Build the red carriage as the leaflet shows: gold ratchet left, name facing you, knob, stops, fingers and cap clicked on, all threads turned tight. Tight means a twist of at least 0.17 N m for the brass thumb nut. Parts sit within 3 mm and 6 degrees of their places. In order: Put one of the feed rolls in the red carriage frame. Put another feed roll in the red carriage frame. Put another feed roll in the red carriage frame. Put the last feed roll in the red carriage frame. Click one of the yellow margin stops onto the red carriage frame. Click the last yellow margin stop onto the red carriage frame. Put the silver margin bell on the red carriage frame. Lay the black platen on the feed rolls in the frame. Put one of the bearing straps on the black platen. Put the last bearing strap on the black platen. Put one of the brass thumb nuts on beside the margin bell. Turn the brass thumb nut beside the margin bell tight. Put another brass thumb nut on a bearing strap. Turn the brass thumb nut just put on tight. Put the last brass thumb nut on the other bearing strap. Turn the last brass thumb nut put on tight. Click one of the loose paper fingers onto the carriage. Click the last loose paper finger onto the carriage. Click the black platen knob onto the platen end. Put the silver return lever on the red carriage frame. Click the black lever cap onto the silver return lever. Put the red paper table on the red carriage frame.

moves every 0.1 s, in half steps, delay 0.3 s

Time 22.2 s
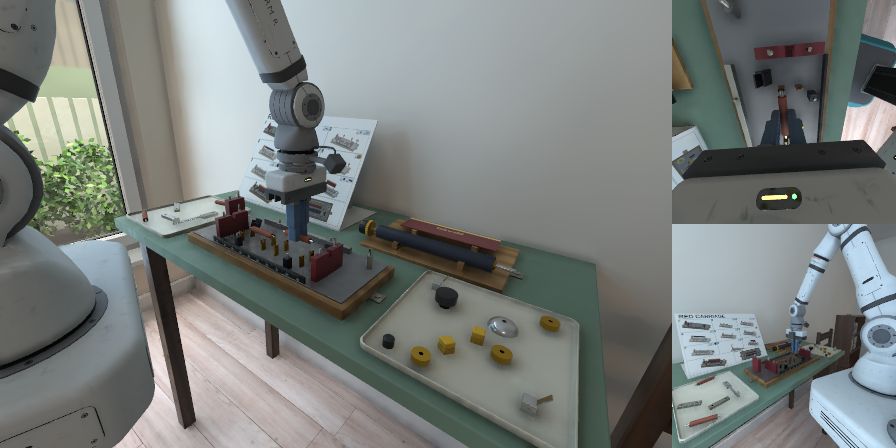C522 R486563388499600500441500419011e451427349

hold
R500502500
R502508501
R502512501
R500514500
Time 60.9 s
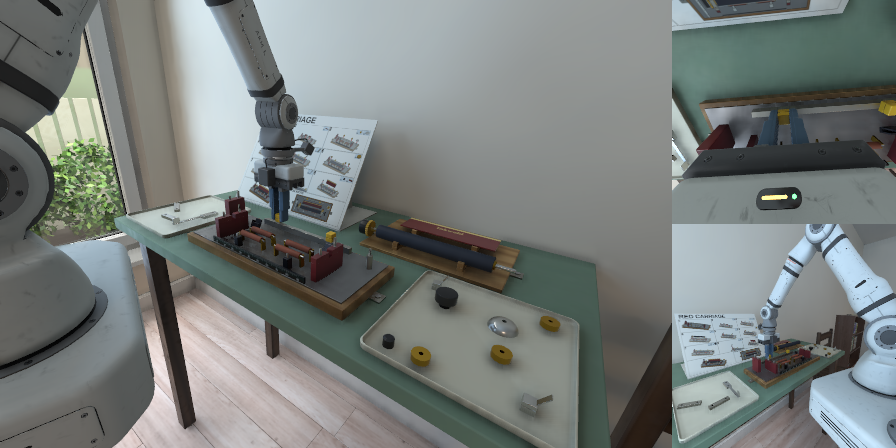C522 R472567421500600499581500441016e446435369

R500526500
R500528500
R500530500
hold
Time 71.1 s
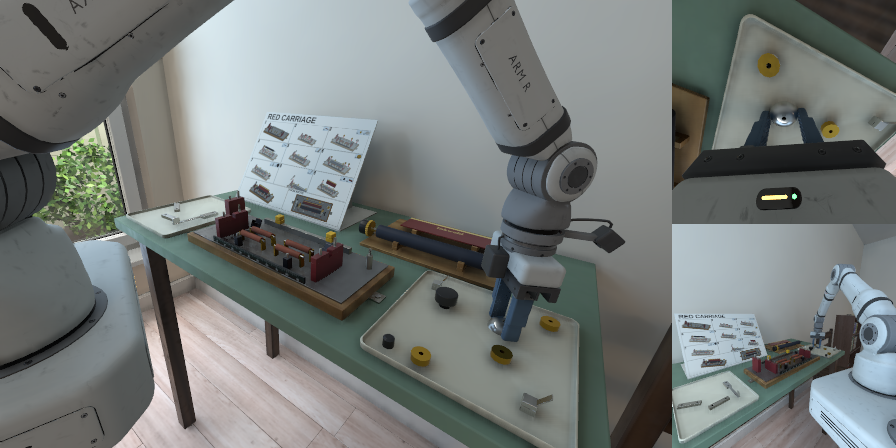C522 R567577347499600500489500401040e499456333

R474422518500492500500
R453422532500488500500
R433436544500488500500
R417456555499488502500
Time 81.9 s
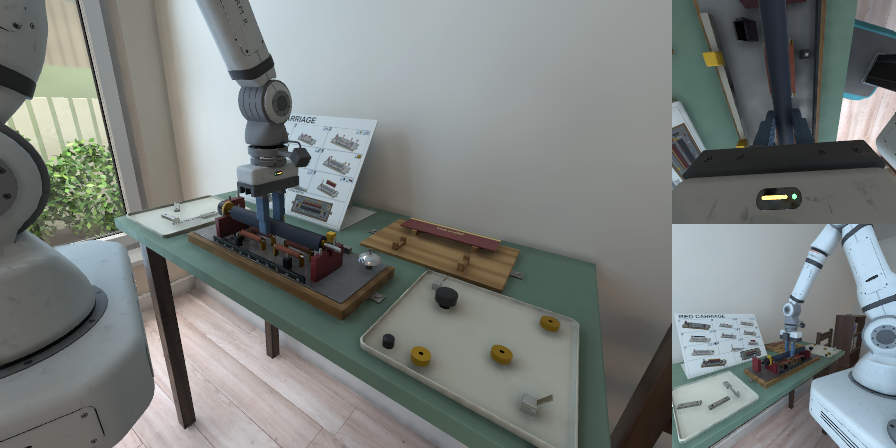C522 R473563394500600500441500419024e444426352

hold
R500500500500500500517
hold
hold
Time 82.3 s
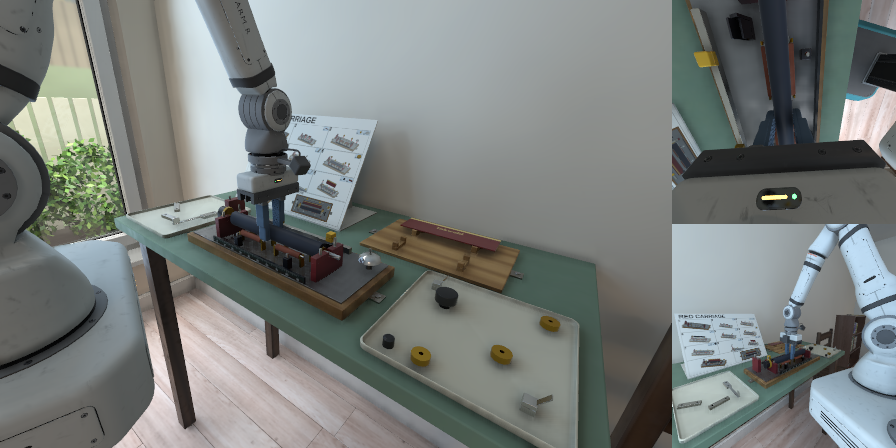C522 R473565394500600500441500419024e445427353

hold
hold
hold
hold
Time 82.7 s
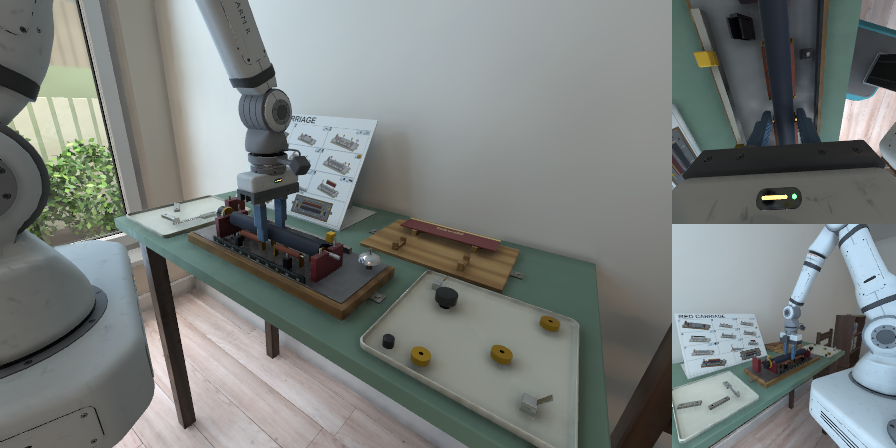C522 R473565394500600500441500419041e445427353

hold
R500482500
R499464502500498500500
R487448507500490500500
R472446516500478500506
R446452534500462500500
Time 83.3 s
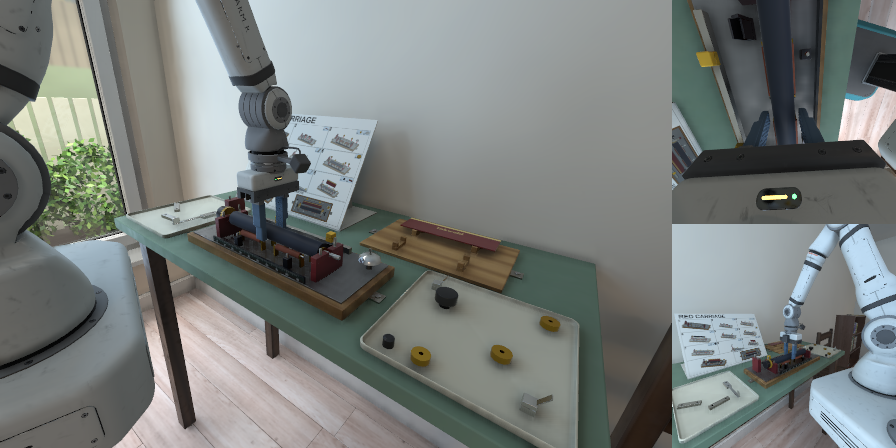C522 R473560394500600500442500419041e443425351

R423464547500452500512
R408476558499448502500
R404486560499448502507
R404492560499446502500
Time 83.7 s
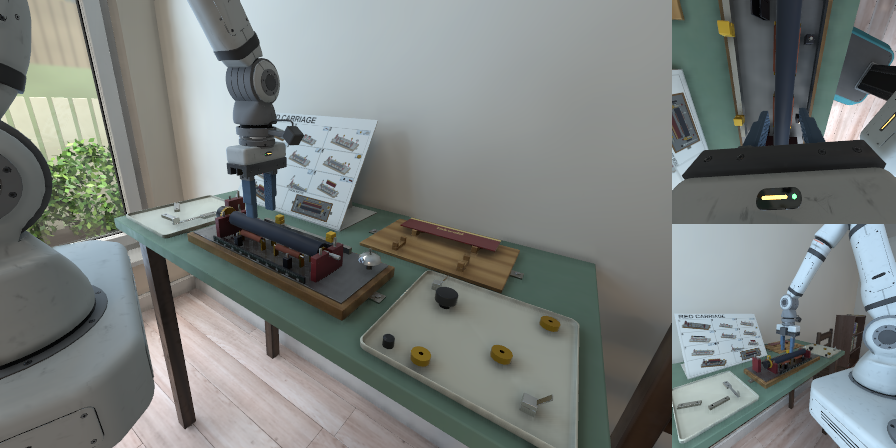C522 R463552400500600500461500408052e435422346

R402494561502446501506
R401498560502446501500
R401500560499446502504
R402504558499446502500
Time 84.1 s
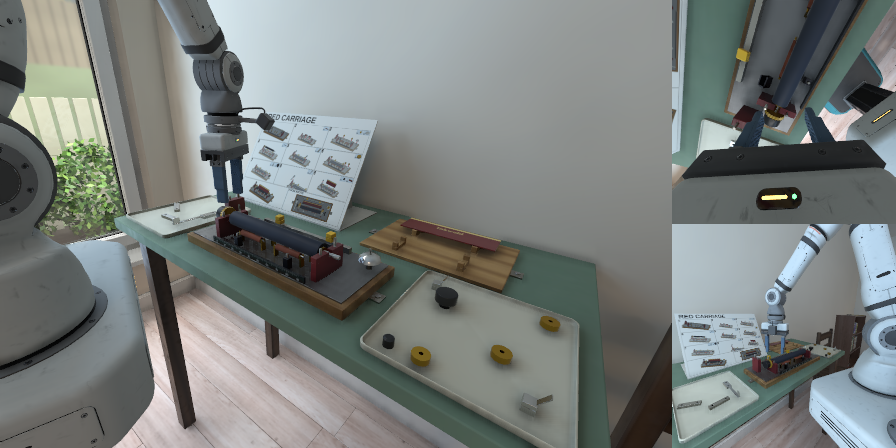C522 R444550412500600500497500400065e429423350

R402506561499446502500
R404512560502448501500
R404518560502448501500
R406526559500446503500
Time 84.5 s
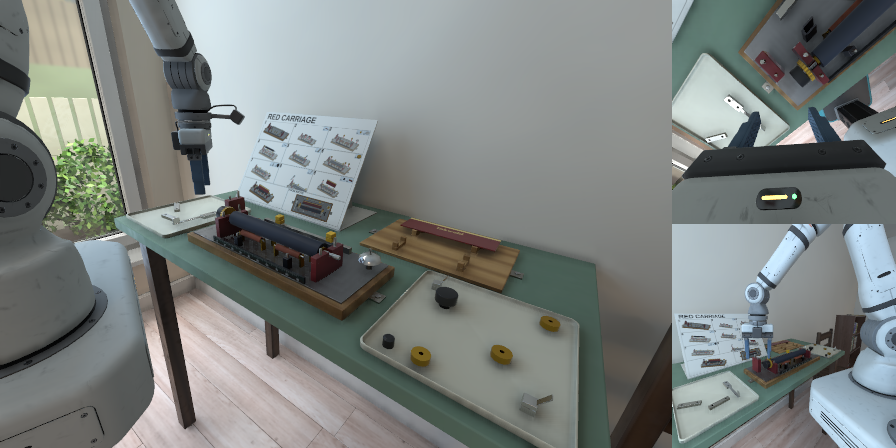C522 R425550424500600499534499406069e422426358

R410536557499446502500
R422552549500448500500
R435564538500452500500
R460562522502462501500
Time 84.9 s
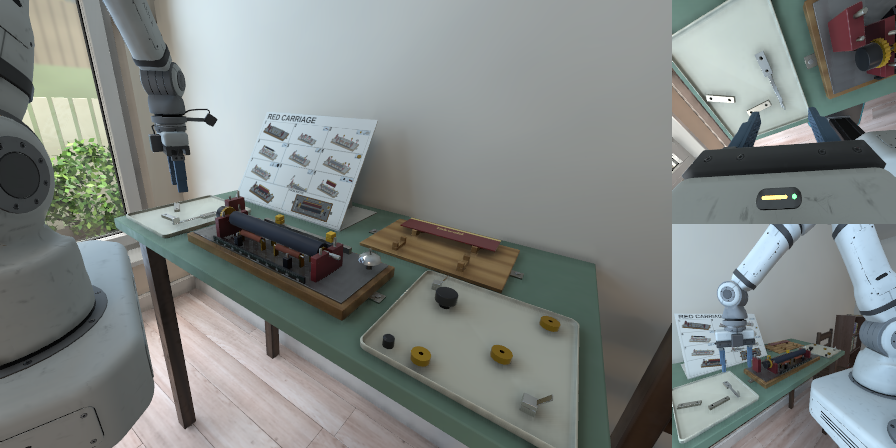C522 R406555436500600499566499425069e415432370

R483550512502474501500
R496528502502486501500
R499510502
hold
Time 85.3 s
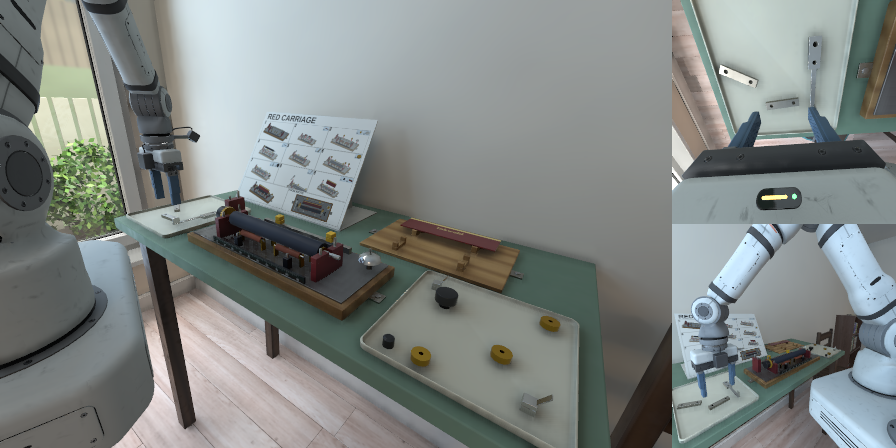C522 R397567442500600499584499446069e409439380

hold
hold
R500514500
R500528500
R501534498
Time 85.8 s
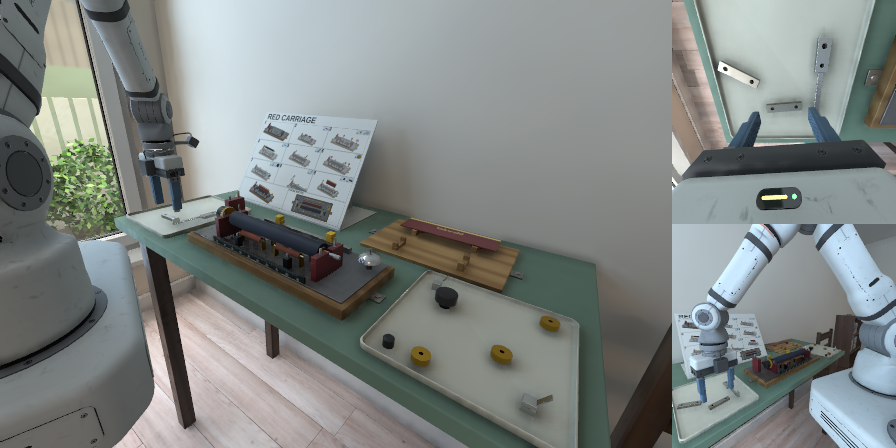C522 R397568442500600499585500448069e409440381

R501528498
R500524500
R500520500
R500512500
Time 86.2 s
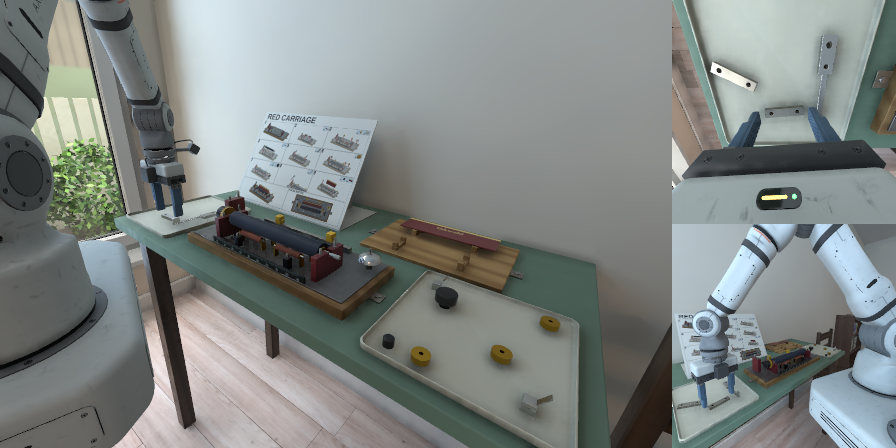C522 R397574442500600499585500448069e408443384

hold
R500500500
R500500500500500500460
R500500500500500500460
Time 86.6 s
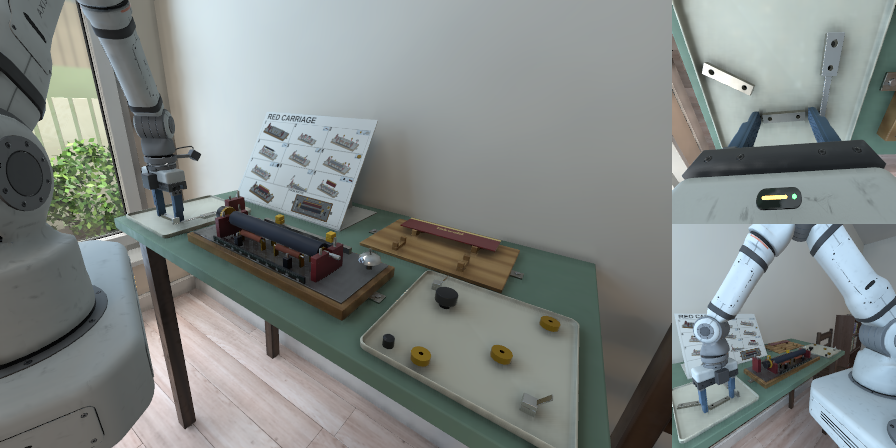C522 R397577442500600499585500448069e408444385

R500500500500500500460
R500500500500500500460
R500500500500500500490
R500500500500500500490
R500500500500500500490
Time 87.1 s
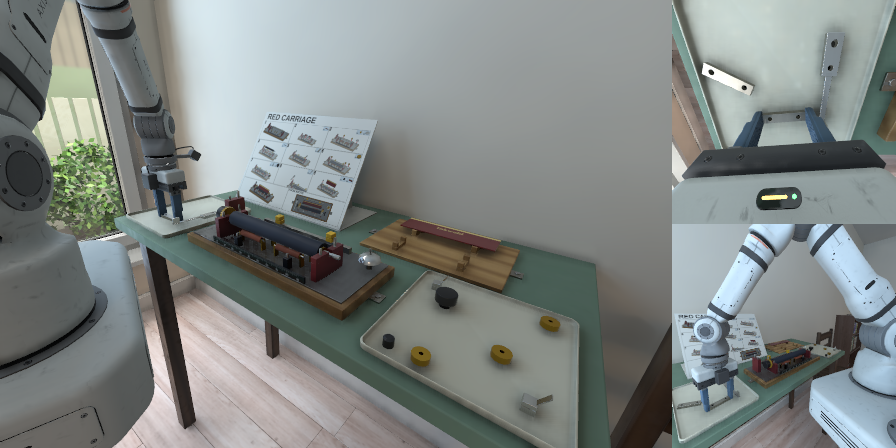C522 R397577442500600499585500448060e408444386

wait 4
R500482500500504500500
R501462498500510500500
R505438496500528500500
R512426491500544500500
R523420487500554500500
R536424480500556500500
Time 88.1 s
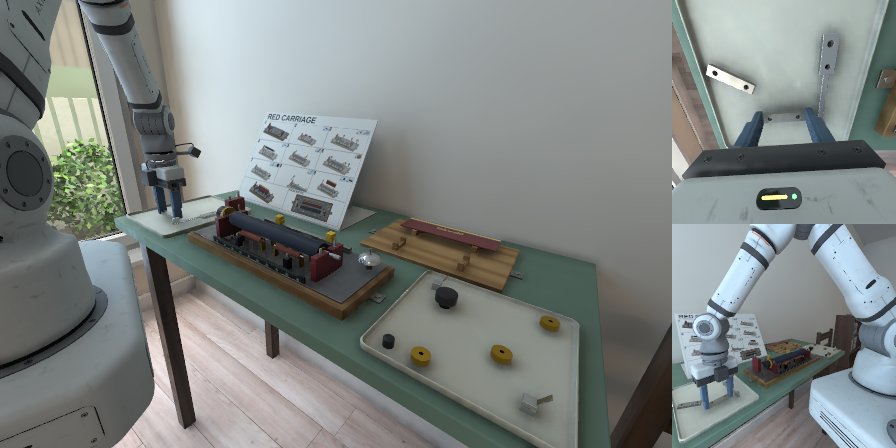C522 R397572442500600499583500444060e409441382

R551436473499558502500
R561450466499558502500
R569464460498556499500
R573474458500556497500
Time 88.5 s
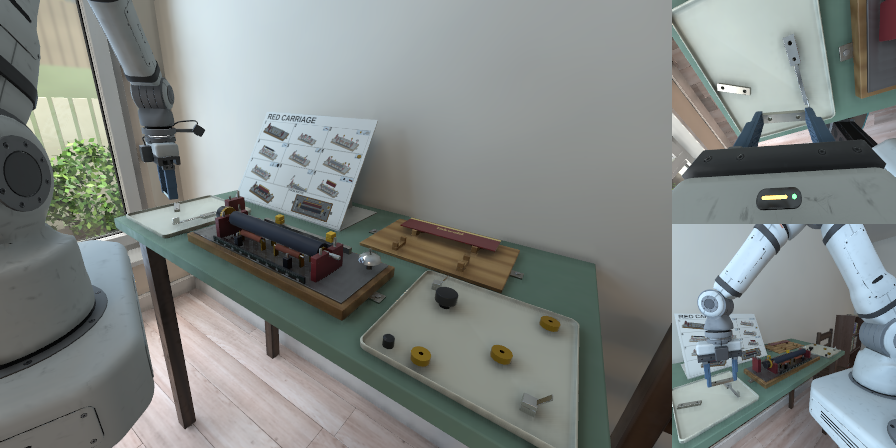C522 R402557439500600500556500417060e414432371

R576486457500556500500
R577494459500556500500
R577498456498556499500
R576498457498558499500
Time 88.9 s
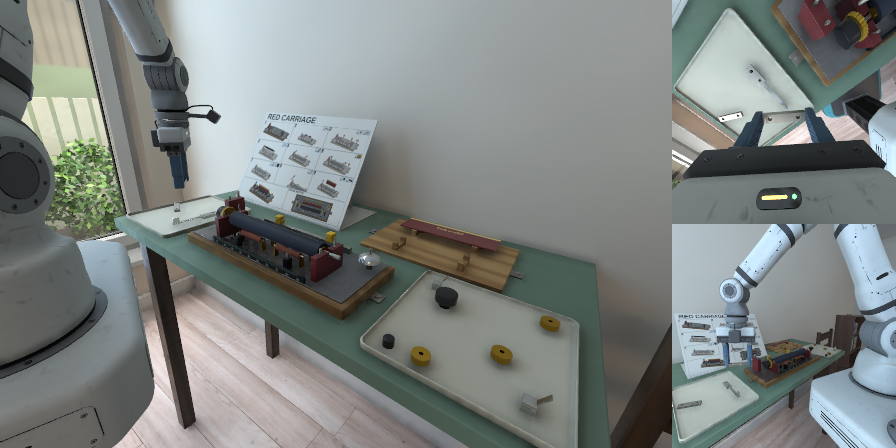C522 R416550431500600500520500402060e420427361

R577502456500558500500
R579504457501556498500
R575508459500554497500
R566510463498550499500
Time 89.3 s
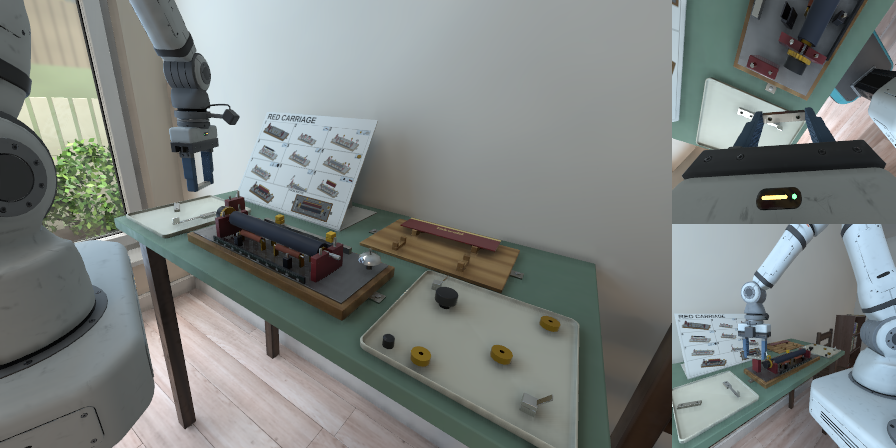C522 R431549422499600500480499402060e426425355

R546518473500536500500
R525522484500520500500
R506516495500508497500
hold
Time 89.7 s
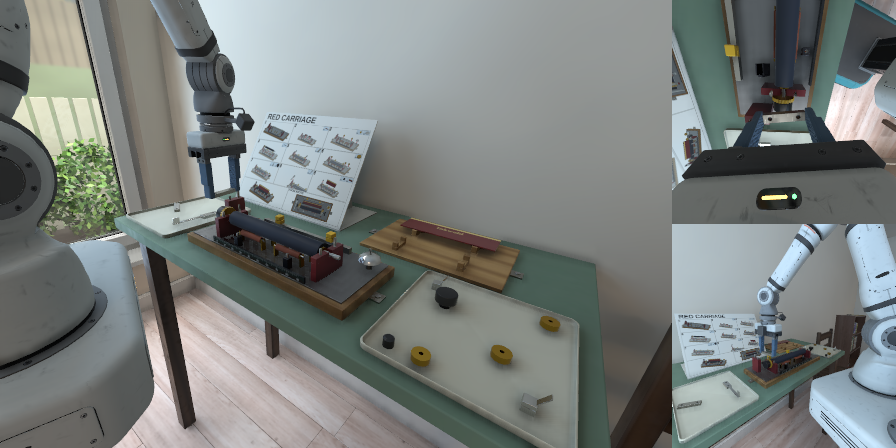C522 R446551414499600500446499416060e430424353

R500500500500500500500
hold
hold
hold
